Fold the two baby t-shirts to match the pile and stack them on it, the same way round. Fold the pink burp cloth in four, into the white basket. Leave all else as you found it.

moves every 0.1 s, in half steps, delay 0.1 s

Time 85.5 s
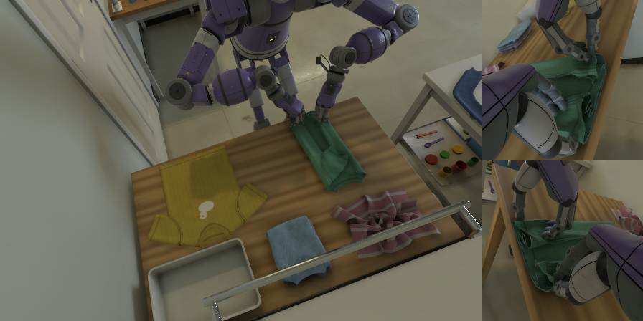C559 R525708415500600500589500455000t515543623i522555625m504554625r488551622e428663414 L553713423497600495545506589040t515479624i521424625m504424625r487427622e629667488

L501508502t502476493i499515497m500508498
Lt501482495i500513498m501508499r500504500
L501508502t500497500i500507499r500505500
L499508502t499506503i500502500m500502501r500505500
Lt499509504i500500501r500505500
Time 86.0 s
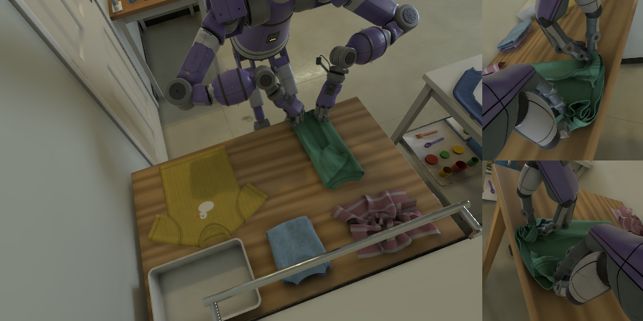C559 R525708415500600500589500455000t515543623i522555625m504554625r488551622e428663414 L553713423497600495545506589005t517456619i521438623m504434623r487433622e629667488

Lt499508503i500499501m500499502r500502500
Lt499510503i500495502m500497502r500498500
L501510502t499513503i500492502m500495502r500493500
L501510502t499512502i501492502r500493500
Li501491502m500494502
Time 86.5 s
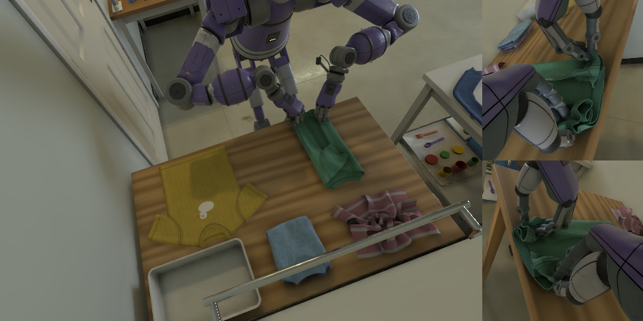C559 R525708415500600500589500455000t515543623i522555625m504554625r488551622e428663414 L553713423497600495545506589022t515471624i520436624m504433624r487432622e629667488

L500508500t500505500i501491502
Lt500504500i500490501m500494502
Lt500501500i500492501m500496502r500501500
Lt500499500
L500508500i500494501m500497502
Li500498501m500499501r500504500
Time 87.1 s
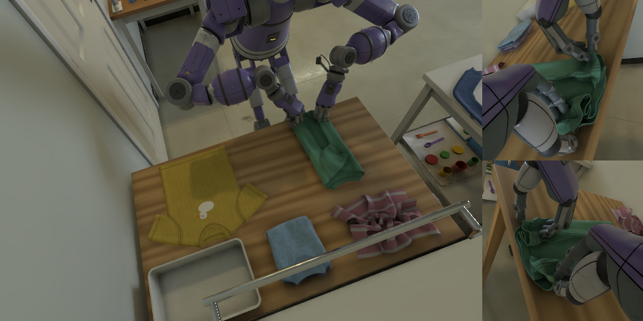C559 R525708415500600500589500455000t515543623i522555625m504554625r488551622e428663414 L553713423497600495545506589032t515476624i521429625m504430625r487430622e629667488

Lt501490498i500504500m500502500r500504500
Lt500498500i500502500r500501500
L501508502t500494499i500503499r500503500
Lt501488497i500508498m500504499
L501508502t502481494i500512497m500506499r500503500
Lt503476491i500515496m500508498r500502500
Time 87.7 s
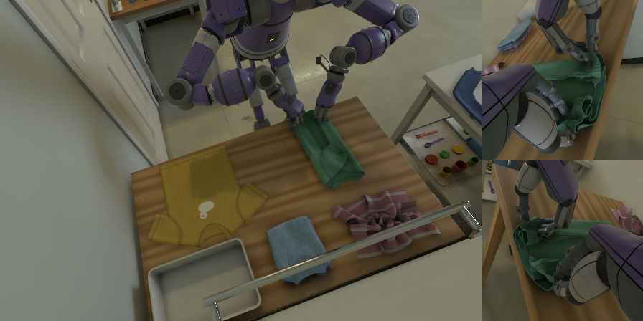C559 R525708415500600500589500455000t515543623i522555625m504554625r488551622e428663414 L553713423497600495545506589016t516465622i521435624m504434624r487435622e629667488

Lt502484494m500506499r500502500
L501508502i499509498m500505499r500503500
Lt500493497i499508498m500503500r500503500
Lt500496499i500506499r500504500
Rt502516493 Lt500500501i500504500m500500501
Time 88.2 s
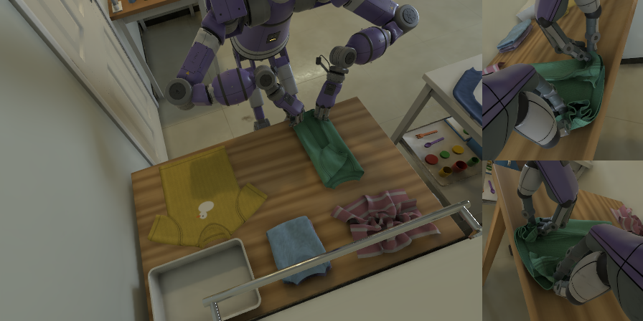C559 R525708415500600500589500455000t515543623i522555625m504554625r488551622e428663414 L553713423497600495545506589000t517455619i520440623m504441623r487439622e629668488

Lt499502501r500503500
Lt499503502i500502500m500500501
Ri498489496 L501510502t500499500i500504499r500502500
Lm500501501
L501508502t501491496i500508498m500503499
Rm501495498 Lt501487494i500510497m500504499
Lt502480490i499514495m500506498r500501500
Lt503479489i499515494
Rr500499500 L501510502t503479489m500505498
Lt503478489i499516494m501505498r500501500
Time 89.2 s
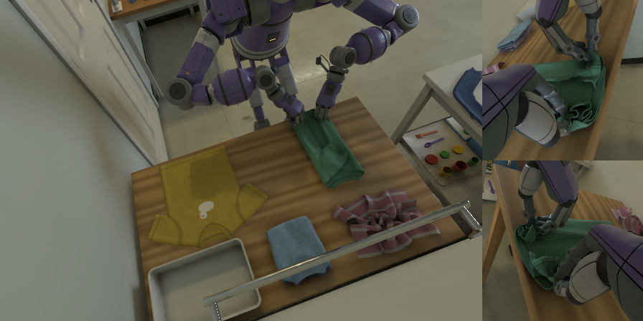C559 R525708415500600500589500455000t514543623i521555625m504554625r488550622e428663414 L553713423497600495545506589000t516455621i521441624m504444623r487444622e629668488

L501508502m501505498
Li499517494r500501500
Lt503478489m500506498r500501500
Lr500501500
Lt503477488i499518493m500507497r500502500
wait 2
R501498498 L501502502503500497500t503476488
R501492496502500501500 L502494501507500498500
R502486494504500501500 L501480496509500497500i498519493
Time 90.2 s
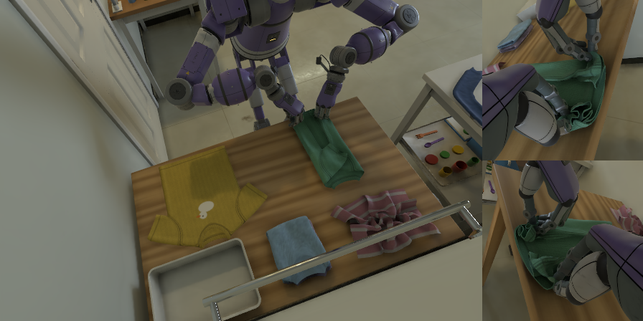C559 R525708415500600500589500455000t514543623i521555625m504554625r488550622e428663414 L553713423498600495545505589000t516455621i522441625m504445623r487447622e629667487

R502482492504500501500 L502466492509500497500m501507497r500501500
R503476489504498501500 L503458490511500497500t503476487i499520492
R505470483506498502500 L504456487511500499500
R507466477505500504500 L508456480508500500500m500508497r500501500
R509460476505500504500 L509456476508500500500
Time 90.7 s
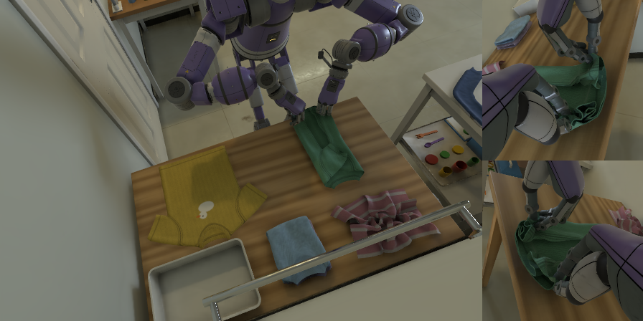C559 R526702411499600504590503456000t514543623i521555625m504554625r488550622e430659411 L554703421499600505545496589000t517455622i524442626m505445624r487448622e629662479

R511458472508500502500 L511458472508500502500t502476487
R512458468508500502500 L510460467506500502500t502475487i495520492r500501500
R512460466508500502500 L510462466506500502500
R513464464506500502500 L512466466506500502500
R514470462506500502500 L513470464506500502500i502523491m501508497r500501500
